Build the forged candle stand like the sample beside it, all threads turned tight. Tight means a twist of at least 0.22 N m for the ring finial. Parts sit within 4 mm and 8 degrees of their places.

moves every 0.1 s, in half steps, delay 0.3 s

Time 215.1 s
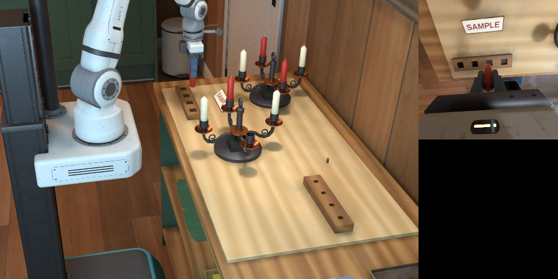C531 R495713706500600501524501403020e448592652

R548448394
R550450393
R550454393
R551458391
R553462390
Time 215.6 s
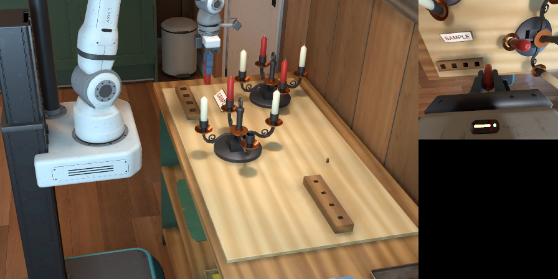C531 R507698678500600501524501403020e440588637

R553468389
R554474386
R554482386500500500500
R554492386
R554512386
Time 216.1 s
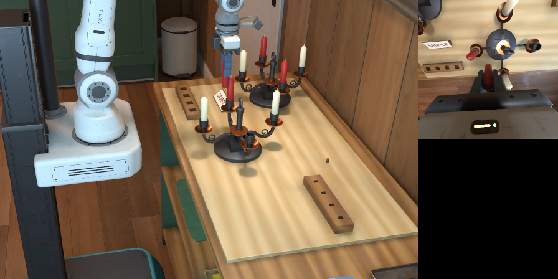C531 R521688649500600500524500403020e440587631

R550532393
R540556417
R527570444
R514566469
R507548488
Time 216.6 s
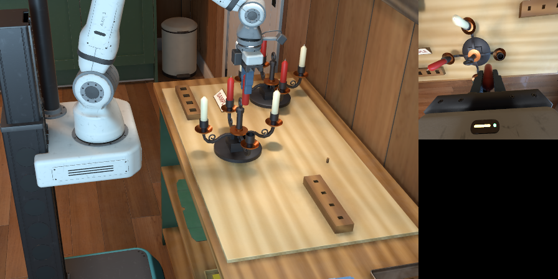C531 R533689622499600501524501403020e450589627

R501528498
R500512500
hold
hold
R500502500
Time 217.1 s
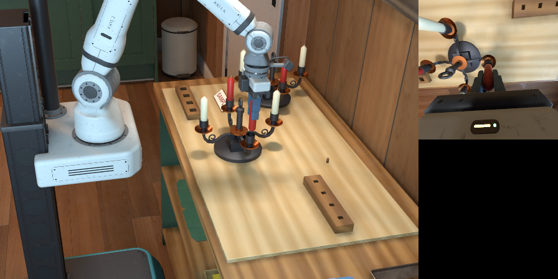C531 R537703614500600500524500403020e460593624

hold
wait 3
R498502501
R498506499502500499500
R495508497
R495510497504500501500
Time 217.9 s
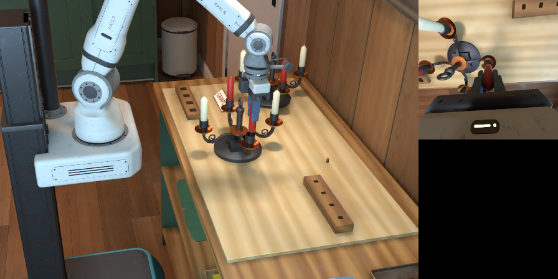C531 R537703614500600500524500403020e461593624

R496508499
R498506501
R500504500
R500504500
R500506500
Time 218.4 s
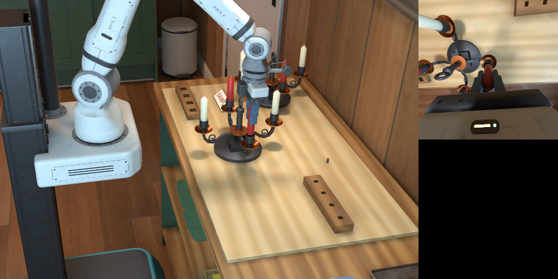C531 R536706614499600503524503403020e461593623

R500508500
R500510500
R500512500
R500512500
R500510500
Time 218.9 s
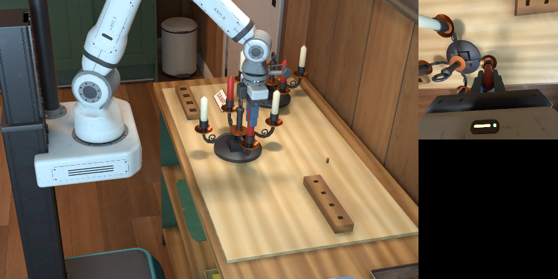C531 R536707614499600503524503403020e462593623

R498510501
R498510501
R500508500
R501504502
hold
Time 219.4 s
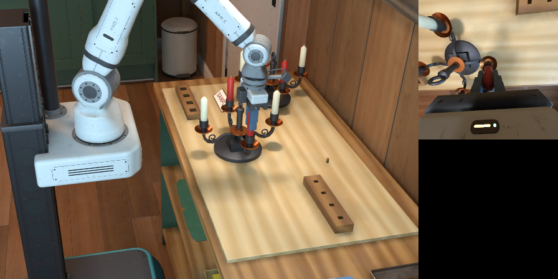C531 R536711614500600503524503403020e464594623

R499498504
hold
hold
hold
R499500502502500501511
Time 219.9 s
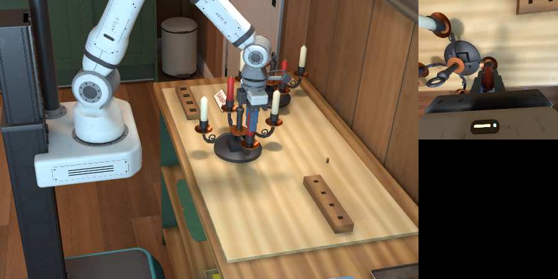C531 R536711614500600502524502403020e465594623

hold
hold
hold
R499498498500500500500
hold
R500490500
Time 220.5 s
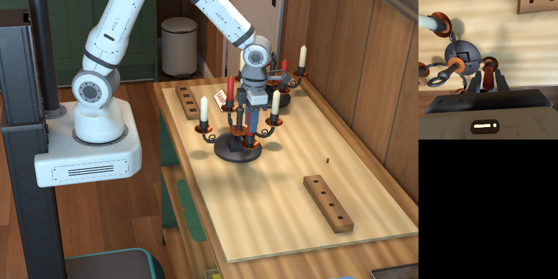C531 R536711615499600503524503403031e465594623

R502474499
R501454498499500498500
R499438498
R500430492500500500529
R501436475
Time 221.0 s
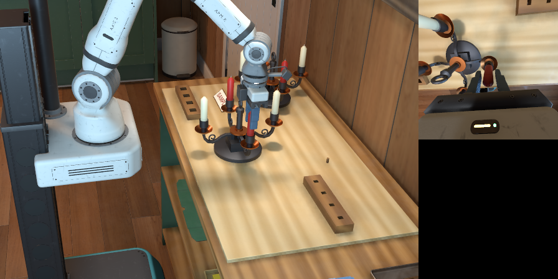C531 R536708614499600503524503403031e463594623

R501442446
R500446416
R500452400
R502464399
R502478414
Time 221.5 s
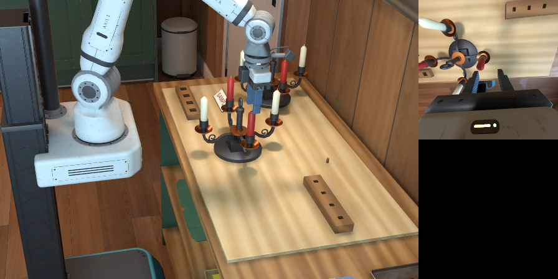C531 R536689603500600503524503403052e454591622

R500492437
R499500463
R500502485
hold
hold
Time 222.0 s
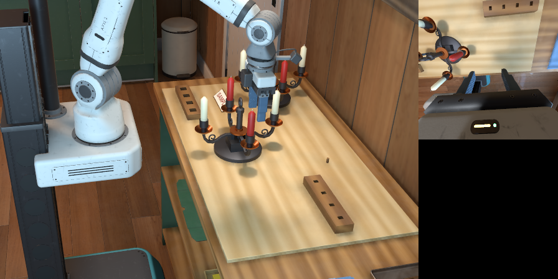C531 R536684584500600503524503403060e456592616

hold
hold
hold
hold
hold
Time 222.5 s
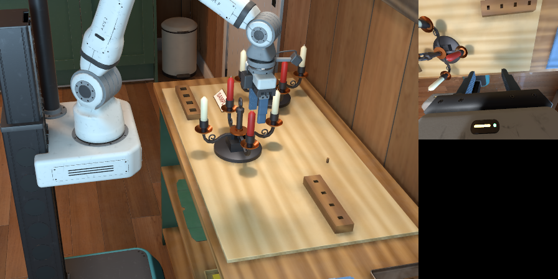C531 R536684583500600502524502403060e456592616

hold
hold
hold
hold
hold
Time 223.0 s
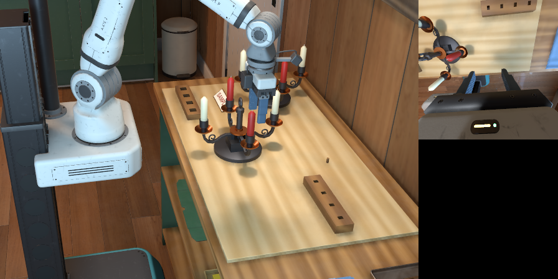C531 R536684583500600502524502403060e456592616

done
